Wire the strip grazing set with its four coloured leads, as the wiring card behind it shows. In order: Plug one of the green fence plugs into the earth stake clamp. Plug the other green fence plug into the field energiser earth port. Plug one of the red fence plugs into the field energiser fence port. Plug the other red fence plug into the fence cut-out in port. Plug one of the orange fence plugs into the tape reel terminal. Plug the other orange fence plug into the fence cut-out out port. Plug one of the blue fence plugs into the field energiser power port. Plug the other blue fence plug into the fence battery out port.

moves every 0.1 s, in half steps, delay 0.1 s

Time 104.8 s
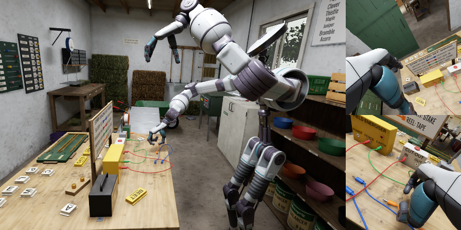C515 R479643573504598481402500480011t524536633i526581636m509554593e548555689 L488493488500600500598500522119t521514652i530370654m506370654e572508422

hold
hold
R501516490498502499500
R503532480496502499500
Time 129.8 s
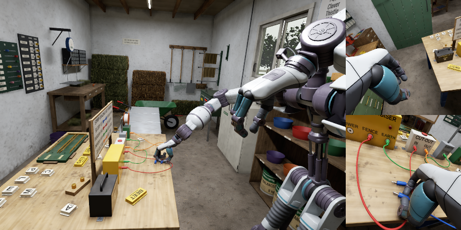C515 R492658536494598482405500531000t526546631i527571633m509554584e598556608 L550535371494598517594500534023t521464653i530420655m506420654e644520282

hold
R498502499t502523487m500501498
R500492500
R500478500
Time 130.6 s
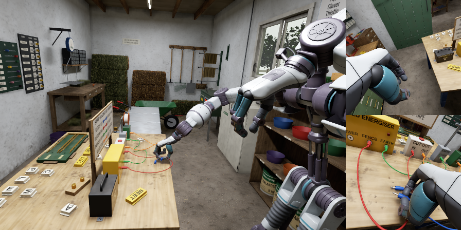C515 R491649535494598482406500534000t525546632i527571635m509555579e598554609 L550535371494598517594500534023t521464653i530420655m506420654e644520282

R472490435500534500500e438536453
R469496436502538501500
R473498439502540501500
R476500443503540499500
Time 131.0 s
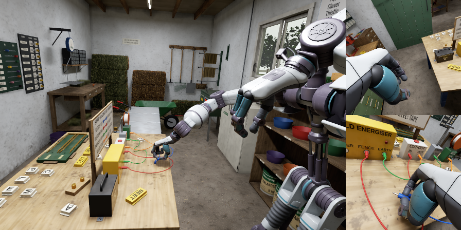C515 R485646522489598484417500556000t525546632i527571635m509555579e585562598 L550535371494598517594500534023t521464653i530420655m506420654e644520282

R478500448503540499500
R479500446500538500500
R478502448500540500500e443532427
R476502447502540501500
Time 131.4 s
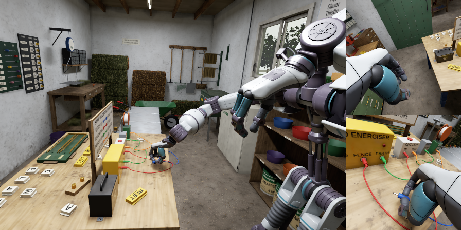C515 R481646513486598487434501575000t525546632i527571635m509555579e577569588 L550535371493598517594500534023t521464653i530420655m506420654e644520282

R476500447503540499500
R477502445503538499500
R476500443502538501500
R474500440502540501500e451524404
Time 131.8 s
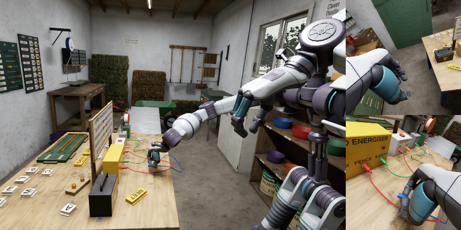C515 R476646503483598491457501590000t525546632i527571635m509555579e566575572 L550535371494598517594500534023t521464653i530420655m506420654e644520282

R471500437503540499500e451520398
R468498434502536501500e454518395
R472502435500526500500e465514407
R477500445500518500500
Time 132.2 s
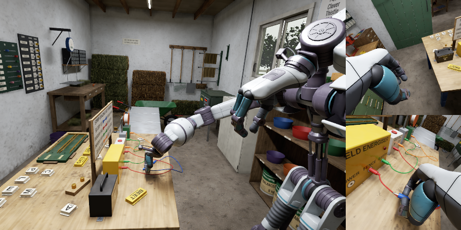C515 R469646488481598497486500599000t525546632i527571635m509555579e555581547 L550535371494598517594500534023t521464653i530420655m506420654e644520282

R485498469
hold
hold
hold
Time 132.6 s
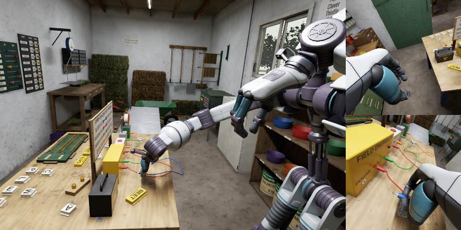C515 R467646483481598498492500600000t525546632i527571635m509555579e553581541 L550535371494598517594500534023t521464653i530420655m506420654e644520282

hold
hold
R480504497
R459508496501500503500
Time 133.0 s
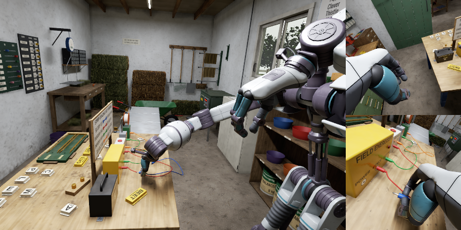C515 R467646483481598498491500600000t525546632i527571635m509555579e553581542 L550535371494598517594500534023t521464653i530420655m506420654e644520282

R443510495
R439514493
R443510495499500502500e480486459
R453506496e482486466
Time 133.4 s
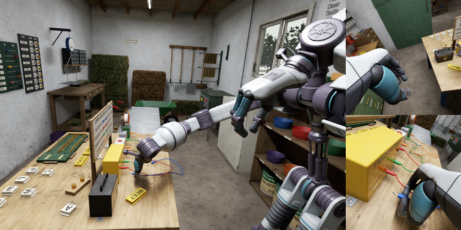C515 R454648482481598498492500600000t525546632i527571635m509555579e549579532 L550535371494598517594500534023t521464653i530420655m506420654e644520282

R461500497
R472502496
R482500496
hold
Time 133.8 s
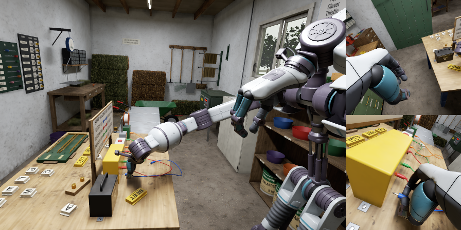C515 R447649481480598498492500600000t525546632i527571635m509555579e547578527 L550535371494598517594500534023t521464653i530420655m506420654e644520282

R499500502
hold
hold
hold
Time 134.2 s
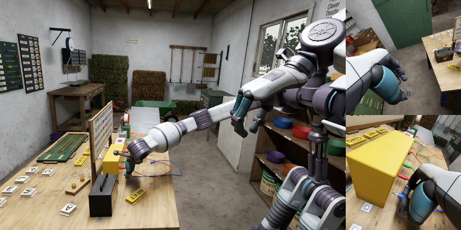C515 R447649481479598498492500600000t525546632i527571635m509555579e547578527 L550535371494598517594500534023t521464653i530420655m506420654e644520282

R496500501
R492500499
R490500499
R490500499
